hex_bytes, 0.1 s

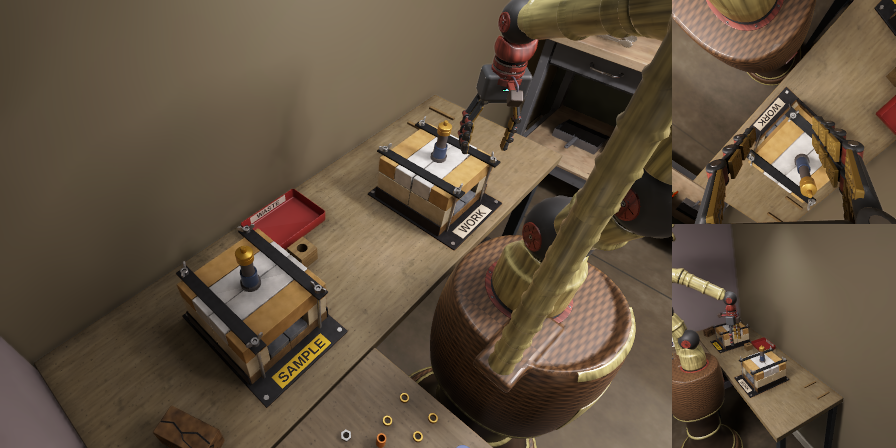R 338 650 838, -1 100 0, -100 -1 -2, 80. Base. Camera 981, 0 74 67, 100 0 0

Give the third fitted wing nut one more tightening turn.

800800800800800800642800800800
